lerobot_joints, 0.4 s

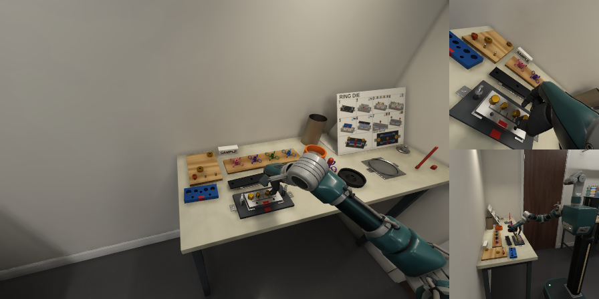R joints 19 59 -16 125 44 -79 35, 493 -254 66, 4 0 -100, 100 5 4, 12, tips 15 27 124, 15 66 125, 7 42 70, -10 40 62, -22 40 57. Torso joints 618. Base. Head -11 38. Camera 137 -21 552, 77 -15 -62, -19 -98 0
{"j1.pos": 18.9, "j2.pos": 58.5, "j3.pos": -16.0, "j4.pos": 124.7, "j5.pos": 44.3, "j6.pos": -78.5, "j7.pos": 35.1, "grip.pos": 12, "thumb_x.pos": 14.9, "thumb_y.pos": 27.3, "thumb_z.pos": 124.2, "index_x.pos": 14.9, "index_y.pos": 66.2, "index_z.pos": 125.1, "middle_x.pos": 6.8, "middle_y.pos": 42.2, "middle_z.pos": 70.4, "ring_x.pos": -9.6, "ring_y.pos": 40.4, "ring_z.pos": 62.0, "little_x.pos": -21.7, "little_y.pos": 39.6, "little_z.pos": 56.7, "t1.pos": 617.9, "forward.pos": 0.0, "left.pos": 0.0, "turn_left.pos": 0.0, "pan.pos": -11.2, "tilt.pos": 37.9}

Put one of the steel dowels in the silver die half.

{"j1.pos": 18.9, "j2.pos": 58.5, "j3.pos": -16.0, "j4.pos": 124.7, "j5.pos": 44.3, "j6.pos": -78.5, "j7.pos": 35.1, "grip.pos": 31, "thumb_x.pos": 14.9, "thumb_y.pos": 11.1, "thumb_z.pos": 126.2, "index_x.pos": 14.5, "index_y.pos": 85.0, "index_z.pos": 127.2, "middle_x.pos": 6.3, "middle_y.pos": 42.4, "middle_z.pos": 73.6, "ring_x.pos": -9.6, "ring_y.pos": 40.3, "ring_z.pos": 65.3, "little_x.pos": -21.6, "little_y.pos": 39.5, "little_z.pos": 58.2, "t1.pos": 617.9, "forward.pos": 0.1, "left.pos": 0.0, "turn_left.pos": 0.0, "pan.pos": -11.0, "tilt.pos": 38.0}
